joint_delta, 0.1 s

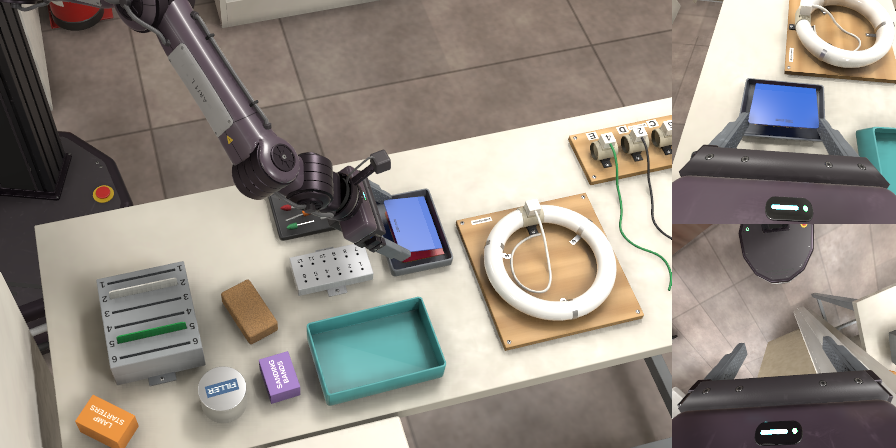R joints 165 6 -124 104 -42 67 -166, 375 18 263, 0 0 -100, 0 100 0, 110. L joints -46 125 -15 57 -53 15 16, 335 835 45, -21 60 -77, 94 33 0, 99. Torso joints 597. Base. Camera 1221 800 1395, -54 -3 -84, -9 100 2

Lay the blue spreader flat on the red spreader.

R500499500499500500500500 L487496505492506501502491 B500500500
